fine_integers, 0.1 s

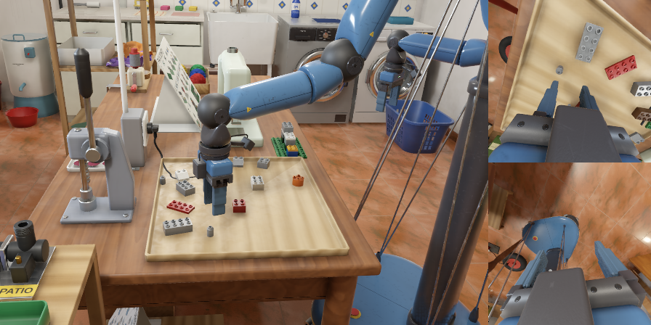R 253 -226 880, 0 1 -100, 0 -100 -1, 94. L 264 633 831, 0 1 -100, 91 -41 -1, 44. Base. Camera -348 1250 1353, 59 -69 -43, -75 -66 4
25310,-22602,88029,-31363,-3,7,9400,26367,63260,83071,-26293,-17071,-12,4374,0,0,0

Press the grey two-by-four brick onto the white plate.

25252,-22214,88157,-31415,0,-3,9400,26294,63639,82776,-26331,-17097,31,4374,-78,3129,-302
